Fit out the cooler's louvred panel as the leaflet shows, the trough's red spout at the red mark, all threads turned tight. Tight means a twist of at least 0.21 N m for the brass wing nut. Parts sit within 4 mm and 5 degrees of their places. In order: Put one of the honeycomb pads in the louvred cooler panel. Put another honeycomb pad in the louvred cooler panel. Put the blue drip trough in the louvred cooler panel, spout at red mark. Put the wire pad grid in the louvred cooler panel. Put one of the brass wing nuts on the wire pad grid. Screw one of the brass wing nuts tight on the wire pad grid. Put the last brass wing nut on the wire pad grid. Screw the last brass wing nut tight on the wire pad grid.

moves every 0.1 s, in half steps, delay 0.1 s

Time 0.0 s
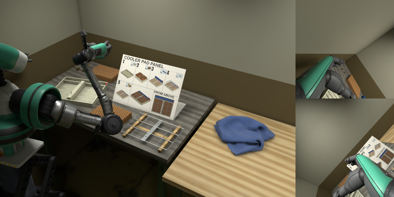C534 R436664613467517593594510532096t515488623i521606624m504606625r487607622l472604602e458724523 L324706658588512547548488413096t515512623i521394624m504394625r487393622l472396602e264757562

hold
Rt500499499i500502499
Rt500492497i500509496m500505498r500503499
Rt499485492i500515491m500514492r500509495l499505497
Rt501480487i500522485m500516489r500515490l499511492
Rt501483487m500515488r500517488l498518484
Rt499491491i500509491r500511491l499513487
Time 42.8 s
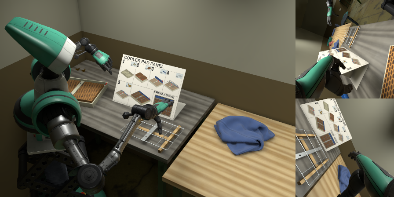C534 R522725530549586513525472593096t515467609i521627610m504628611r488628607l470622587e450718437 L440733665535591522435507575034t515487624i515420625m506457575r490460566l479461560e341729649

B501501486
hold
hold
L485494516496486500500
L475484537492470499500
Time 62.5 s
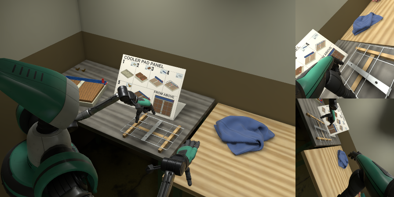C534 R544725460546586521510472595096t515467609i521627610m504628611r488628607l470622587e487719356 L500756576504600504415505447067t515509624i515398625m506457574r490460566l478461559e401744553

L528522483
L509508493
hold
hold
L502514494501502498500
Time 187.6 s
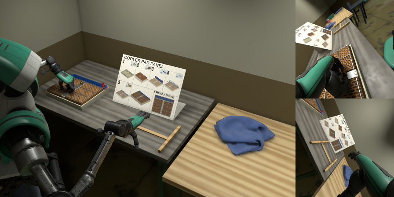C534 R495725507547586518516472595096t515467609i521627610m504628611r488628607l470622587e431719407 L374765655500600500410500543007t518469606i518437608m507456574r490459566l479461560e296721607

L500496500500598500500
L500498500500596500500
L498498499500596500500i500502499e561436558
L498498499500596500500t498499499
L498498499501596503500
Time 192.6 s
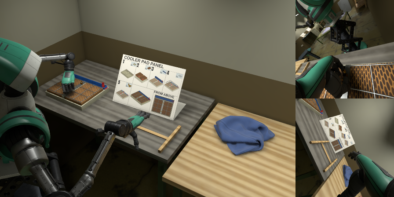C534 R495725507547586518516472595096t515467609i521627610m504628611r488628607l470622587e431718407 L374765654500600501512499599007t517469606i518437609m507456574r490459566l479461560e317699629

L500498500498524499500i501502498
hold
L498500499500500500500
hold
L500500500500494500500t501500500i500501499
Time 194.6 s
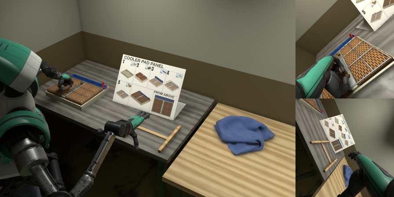C534 R495725507547586518516472595096t515467609i521627610m504628611r488628607l470622587e431719407 L373760655500600499447500415007t518468606i518437608m507456574r490459566l479461560e291733589

L500510500501380503500
L500518500501418503500
L502524501
L501522498499526504500
L501510498499572504500e452474469
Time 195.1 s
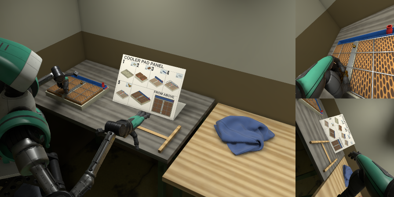C534 R495725507547586518516472595096t515467609i521627610m504628611r488628607l470622587e431719407 L373764655501600500512500401007t518468606i518437608m507456574r490459566l479461560e302740595

L501502498499594502500e443462465
L500500500500598500500
L502502501501600498500
L503502499501600498500
L503500499500600500500t499500500
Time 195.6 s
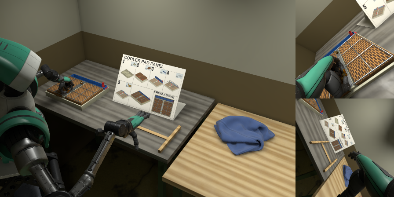C534 R495725507547586518516472594096t515467609i521627610m504628611r488628607l470622587e431718407 L373765655499600500434500425007t518468606i518437608m507456574r490459566l479461560e290731589

L503498499500598500500
L503498499499598497500i500502499
L502498501499598497500
L502498501500598500500
L501498498500598500500
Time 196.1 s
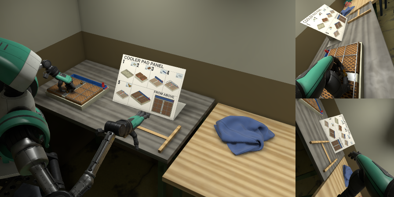C534 R495725507547586518516472594096t515467609i521627610m504628611r488628607l470622587e431718407 L374765655500600500400500505007t517469607i518437608m507456574r490459566l479461560e291723599

L501498498500598500500
L500498500500598500500
L500496500500598500500e554442572
L498496499499598502500t500499499i500502499
L498498499499596502500
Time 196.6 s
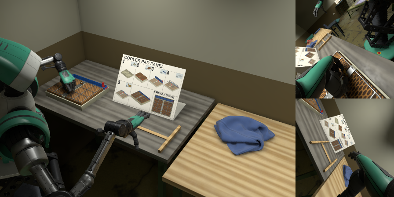C534 R495725507547586518516472595096t515467609i521627610m504628611r488628607l470622587e431719407 L374765654500600500450500587007t518469607i518437608m507456574r490459566l479461560e307710621

L498498499499596502500
L498498499499596502500
L498498499499594502500
L498498499500566500500
hold
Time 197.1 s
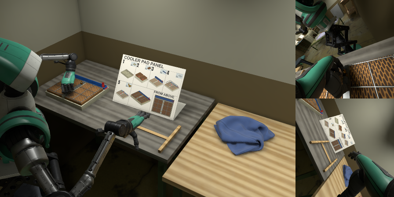C534 R495725507547586518516472595096t515467609i521627610m504628611r488628607l470622587e431719407 L374765654500600500525500597007t518468606i518437608m507456574r490459566l479461560e320696630

hold
L497498501500500500500i500502499
hold
hold
L500498500500450500500t500501501e472528489
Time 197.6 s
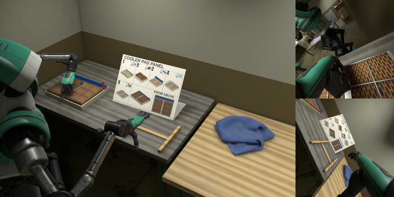C534 R495725507547586518516472595096t515467609i521627610m504628611r488628607l470622587e431719407 L374765654500600500530500595006t518468606i518437608m507456574r490459566l479461560e321694631

L502496501501400498500
L499492502501380498500i499500500
L500484500499380497500i500499501e423580438
L500480500498378499500e425568428
L500482500500378500500e429560421
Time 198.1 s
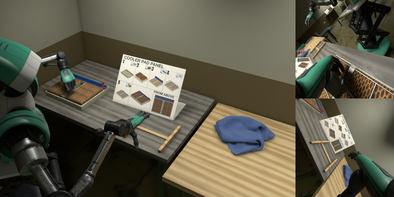C534 R494725507547586518516472595096t515467609i521627610m504628611r488628607l470622587e431719407 L374762655500600500443500582007t518469607i518438608m507456574r490459566l479461560e307710621

L500490500500378500500e436554415
L499496502500378500500e441542413
L499500502501378498500
L498500499503380499500e466534422
L499500497502382501500e485542434
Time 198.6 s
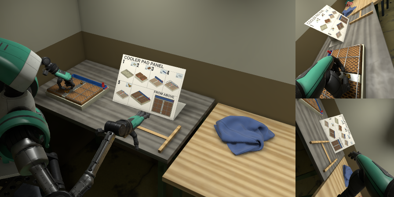C534 R495725507547586518516472595096t515467609i521627610m504628611r488628607l470622587e431719407 L373760655500600500401500483007t518469607i518438608m507456574r490459566l479461560e291722600

L501498498502384501500
L501500498502382501500
L501502498502380501500
L501506498502378501500
L501510498502384501500
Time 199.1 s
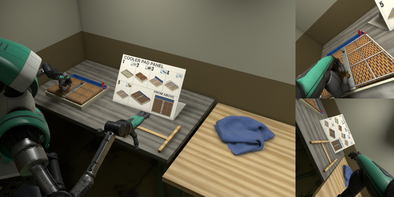C534 R495725507547586518516472595096t515467609i521627610m504628611r488628607l470622587e431719407 L373760655501600499470500405007t518469607i518438608m507456574r490459566l479461560e292732591

L502518501501422503500
L502524501500474504500
L500520500500532504500
L499510497499574502500e450474464
L501502498500594500500e444464461
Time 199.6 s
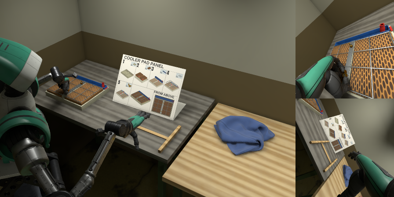C534 R495725507547586518516472595096t515467609i521627610m504628611r488628607l470622587e431719407 L373765655500600500497500400007t518469607i518438608m507456574r490459566l479461560e298736596

L500500500500598500500
L502500501500600500500
L503500499498600499500
L503500499499600497500e494476517
L502498501501598498500e513498527
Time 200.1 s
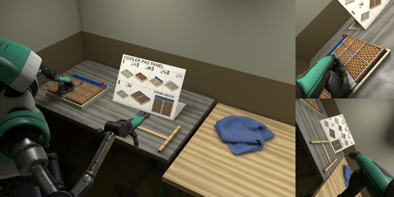C534 R495725507547586518516472594096t515467609i521627610m504628611r488628607l470622587e431719407 L373765655499600500420499439007t518469607i518437608m507456574r490459566l479461560e287726591

L502498501501598498500i500501499
L503498499500598500500
L503498499498598499500
L501498498498598499500
L501498498500598500500t499499499
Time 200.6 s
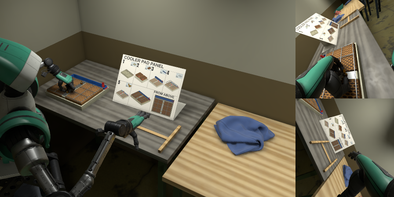C534 R495725507547586518516472595096t515467609i521627610m504628611r488628607l470622587e431719407 L374765655500600500403500525008t518469607i518437608m507456574r490459566l479461560e293723603

L501498498500598500500e550454571
L500498500500598500500e553440569
L498496499500596500500t500499499
L498496499500596500500
L498498499500596500500t500499500e562428552
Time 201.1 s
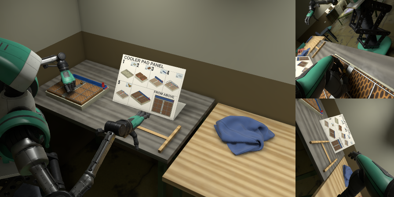C534 R495725507547586518516472595096t515467609i521627610m504628611r488628607l470622587e431719407 L374765654500600500459500591007t517469606i518437608m507456574r490459566l479461560e307711621

L498498499499596502500
L496498499499592502500
L498498499500562500500i500502499
L498498499t500501500
L497498501500504500500
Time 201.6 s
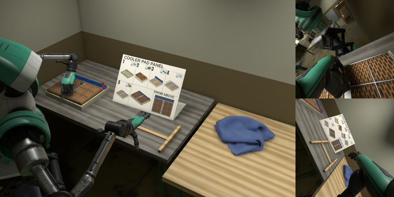C534 R495725507547586518516472595096t515467609i521627610m504628611r488628607l470622587e431719407 L374765654500600500530500595006t518468606i518437608m507456574r490459566l479461560e321695631

hold
Li500502499
L500500500500494500500
L500498500500456500500
L502496501501408498500
